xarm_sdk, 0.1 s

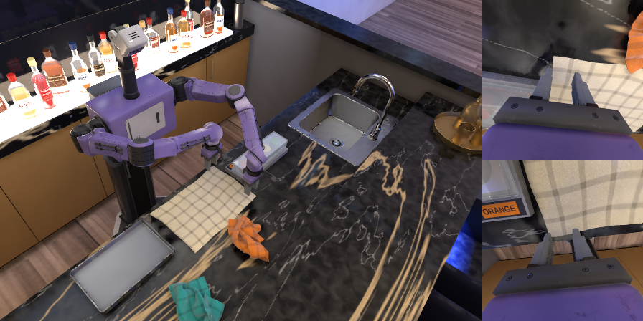R 382 152 57, -1 0 -100, 6 -100 0, 39. L 611 172 58, -1 0 -100, 1 -100 0, 39. Base. Camera 1129 -627 1261, -40 55 -73, 75 66 8
right.set_servo_cartesian([381.6, 152.2, 56.9, 180.0, 0.4, 3.2])
right.set_gripper_position(353)
left.set_servo_cartesian([611.3, 172.3, 57.8, 180.0, 0.3, 0.3])
left.set_gripper_position(354)
base.move(0.0, 0.0, 0.0)

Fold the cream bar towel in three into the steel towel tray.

right.set_servo_cartesian([381.5, 158.4, 24.4, 180.0, 0.4, 0.7])
left.set_servo_cartesian([613.3, 167.8, 25.7, 179.9, 0.1, 0.3])
base.move(-0.1, 0.0, 0.0)
